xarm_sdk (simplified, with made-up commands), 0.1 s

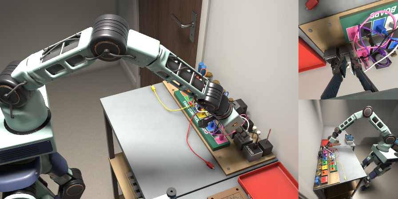R 729 -195 77, 57 5 -82, -9 100 1, 16. Base. Camera 160 -909 1009, 22 71 -67, 95 -30 0
arm.set_servo_cartesian([729.2, -194.7, 77.0, 179.6, 35.1, -175.3])
arm.set_gripper_position(96)
base.move(0.0, 0.0, 0.0)

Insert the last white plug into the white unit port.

arm.set_servo_cartesian([728.9, -194.8, 77.7, 179.5, 35.0, -175.4])
arm.set_gripper_position(158)
